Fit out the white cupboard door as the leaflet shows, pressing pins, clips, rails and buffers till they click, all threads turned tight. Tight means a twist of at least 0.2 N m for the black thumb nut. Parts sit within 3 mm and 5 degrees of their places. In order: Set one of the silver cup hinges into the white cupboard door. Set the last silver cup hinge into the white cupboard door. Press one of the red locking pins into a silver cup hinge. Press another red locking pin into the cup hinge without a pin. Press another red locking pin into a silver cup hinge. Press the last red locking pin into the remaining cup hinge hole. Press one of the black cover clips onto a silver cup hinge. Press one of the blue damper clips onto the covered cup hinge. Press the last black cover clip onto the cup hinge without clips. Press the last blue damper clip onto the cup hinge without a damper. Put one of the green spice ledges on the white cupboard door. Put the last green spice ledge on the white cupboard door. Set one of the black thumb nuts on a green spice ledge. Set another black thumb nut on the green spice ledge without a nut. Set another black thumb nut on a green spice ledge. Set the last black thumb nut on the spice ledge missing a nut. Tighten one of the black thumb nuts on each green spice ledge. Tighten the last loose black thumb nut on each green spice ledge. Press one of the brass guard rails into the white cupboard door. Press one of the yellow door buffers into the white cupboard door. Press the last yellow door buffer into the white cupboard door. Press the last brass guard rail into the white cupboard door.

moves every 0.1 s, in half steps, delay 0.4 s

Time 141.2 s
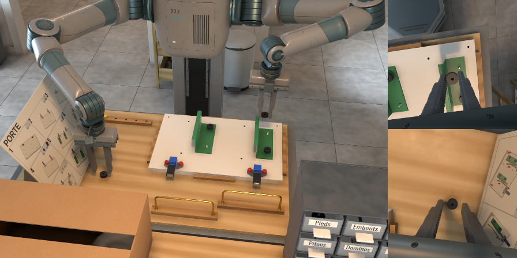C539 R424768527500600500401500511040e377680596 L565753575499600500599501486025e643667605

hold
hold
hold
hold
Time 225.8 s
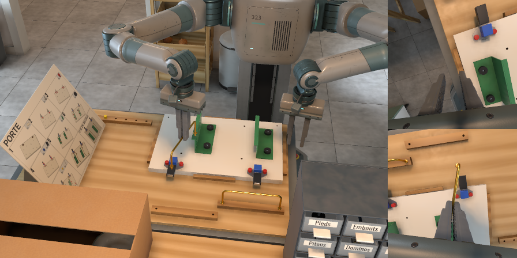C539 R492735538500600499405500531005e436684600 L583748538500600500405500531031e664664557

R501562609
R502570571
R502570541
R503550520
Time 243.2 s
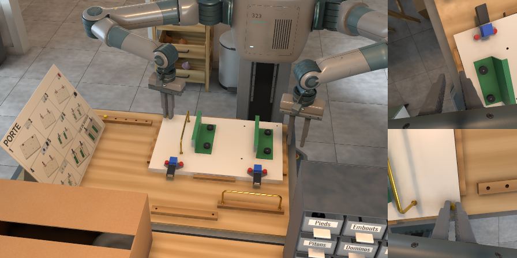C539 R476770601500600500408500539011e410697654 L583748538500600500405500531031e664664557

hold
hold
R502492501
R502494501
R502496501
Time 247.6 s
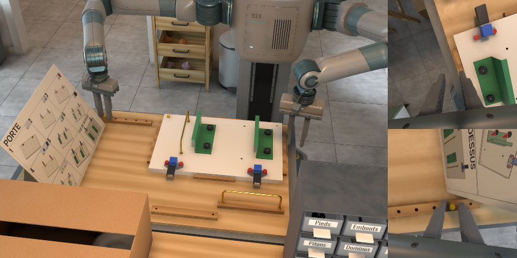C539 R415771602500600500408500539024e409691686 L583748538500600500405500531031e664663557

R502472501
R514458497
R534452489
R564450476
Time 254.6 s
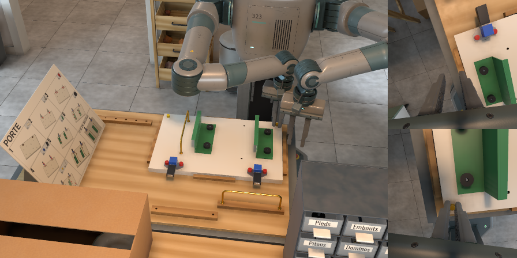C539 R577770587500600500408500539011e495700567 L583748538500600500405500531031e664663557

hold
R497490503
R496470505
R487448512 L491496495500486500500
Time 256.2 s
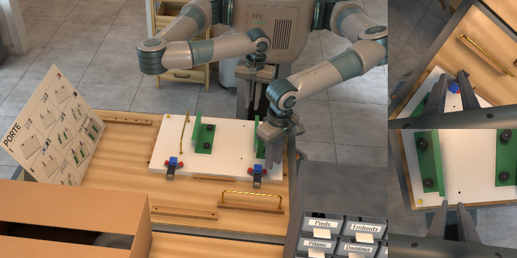C539 R548749587501600500406501535021e464686578 L556746507501600502432502427025e627666552

L475530470497450501500
L488522485497470501500
hold
hold
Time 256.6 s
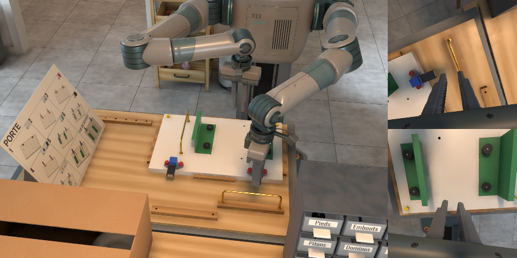C539 R539748584500600500406501534021e455686583 L545749494500600501473501404025e606674554

hold
hold
hold
R504498501
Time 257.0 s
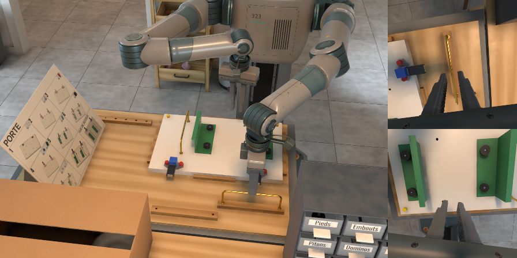C539 R539748584500600500406500534021e455686584 L544752492500600501486501401025e602677554

L504498506
R506498500
hold
R504498501
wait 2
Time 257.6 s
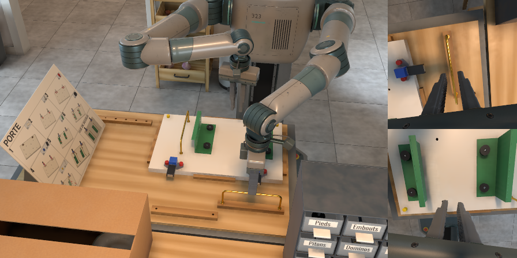C539 R539748584500600500406500534021e455686584 L544752492500600500486500401025e602677554

L503510503
L504524501
L504536501498500499500
L504538501
L501526503
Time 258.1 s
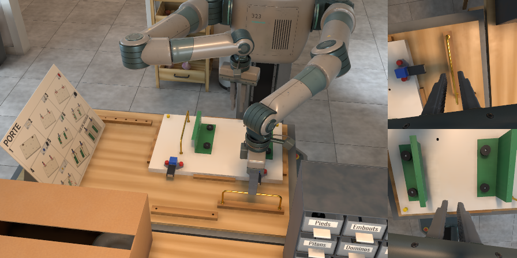C539 R539748584500600500406500534021e455686583 L544752492500600500486500401025e603677554

hold
hold
hold
L503498503500500500476
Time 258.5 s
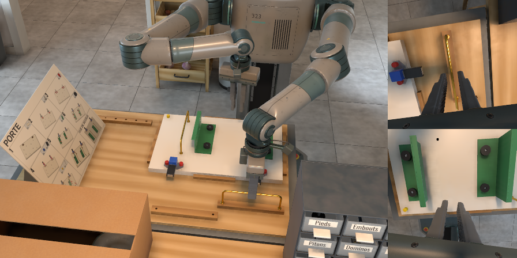C539 R539748584500600500406500534021e455686583 L544758492500600500486500401025e603680554

hold
hold
hold
R497496501 L503494503
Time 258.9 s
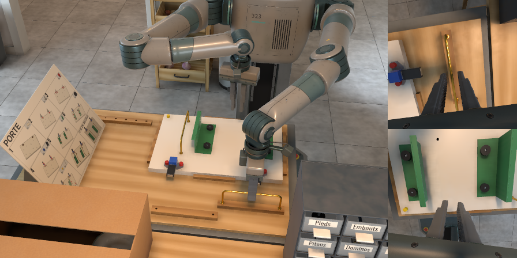C539 R539748584500600500406500534021e455686583 L544759492500600500486500401010e603681554

R477490498 L503478503500502500500
R451482495 L504458508500506500500
R414470492 L502444529500524500500
R385460494 L502438554500544500500
R370454500 L502442588500562500500
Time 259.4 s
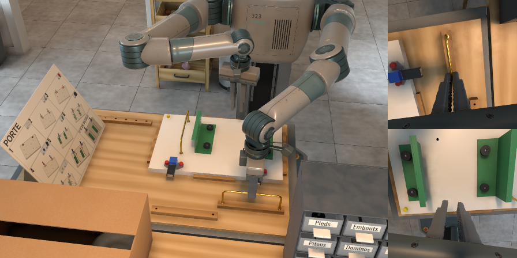C539 R538748584500600500406500534021e454686584 L544758492500600500486500401005e602680554

R366454506e390484622 L503446614502572501500
R363452514 L504454640502580501500e576430502
R358450523 L504460659502586501500
R356448533 L503468673503590499500
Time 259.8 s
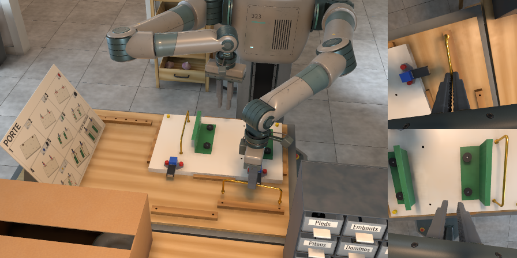C539 R521742583501600500406501534021e439684597 L544750498500600499467499406005e609672553

R357450542 L503476680503590499500
R378456543 L502486682503592499500
R405466538 L503496680504594499500e519482505
R441478527 L504514665504592499500
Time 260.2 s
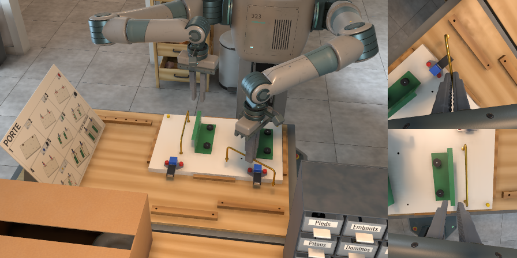C539 R498735585501600499406501534021e422682620 L544743522500600498427499431005e622660554

R471488515 L505532644503588499500
L501546607503572499500
L501556568502552501500
L500546534502530501500
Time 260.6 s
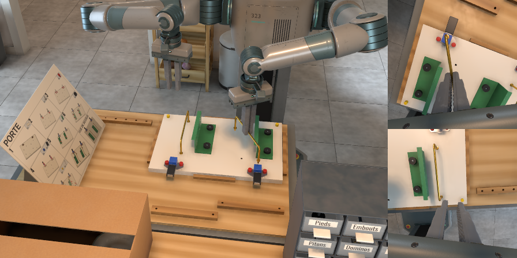C539 R480729592501600499406501534021e413683640 L544742551500600499403500477005e627655555

L503526514502516501500
L502508505
L503500503500502500500
hold
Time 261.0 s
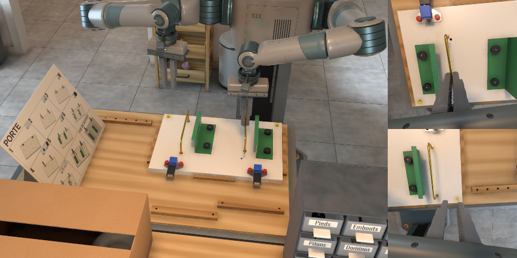C539 R479728592500600500406500534021e413683641 L544750565500600500401500511005e625660554

hold
L502510501
L499522502497498501500
L499528502
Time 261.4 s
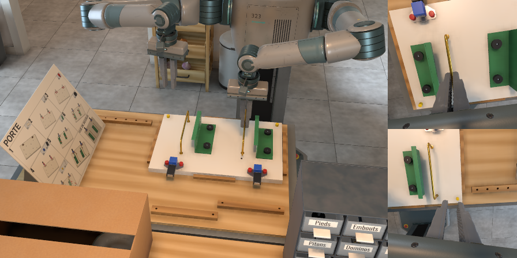C539 R479728592500600500406500534021e413683641 L544752565500600500401500514005e625661553

L499526502
hold
hold
L504502501498500499500
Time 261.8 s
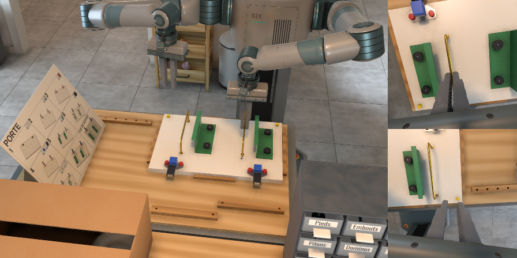C539 R479728592500600500406500534021e413683641 L544754565500600499401500513005e624662553

hold
hold
hold
hold
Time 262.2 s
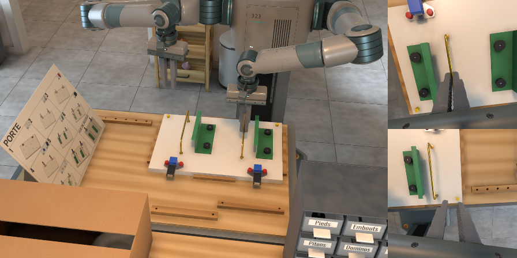C539 R479728592500600500406500534021e413683641 L543757565500600499401500513005e624664553

hold
hold
L503498499
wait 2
L503502499e496498501
L502506501e496498501
L502506501
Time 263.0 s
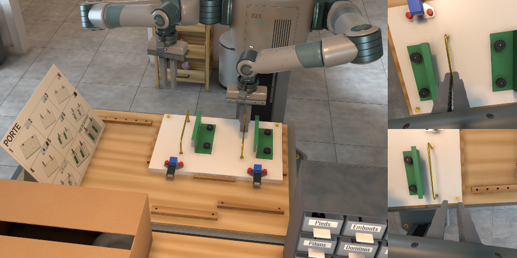C539 R479728592500600500406500534021e413683641 L544757565500600499401500513005e624664553

L502504501500500500510
hold
hold
hold
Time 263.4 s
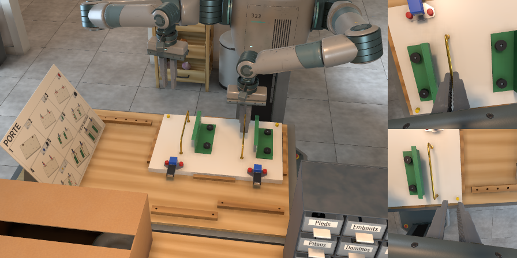C539 R479728592500600500406500534021e413683641 L544758565500600499401500513005e623663553

L501494503
L501478503
L501460503502500501500
L501462503
